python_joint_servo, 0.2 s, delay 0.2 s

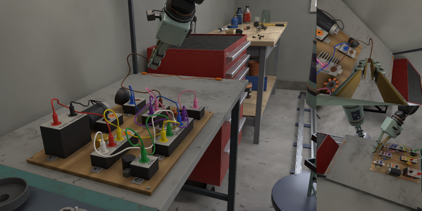R joints -18 49 106 -66 50 87, 825 7 184, 21 -66 -72, -32 -74 59, 11. Torso joints 260. Base. Camera 1008 1030 397, -17 -92 -34, -98 20 -5
arm.servo_j([-0.308, 0.851, 1.847, -1.150, 0.864, 1.523])
arm.gripper.move(0.011)
torso.move(0.260)
base.move(0.000, 0.000, 0.000)

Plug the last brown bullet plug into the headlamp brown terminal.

arm.servo_j([-0.294, 0.845, 1.824, -1.239, 0.755, 1.946])
arm.gripper.move(0.000)
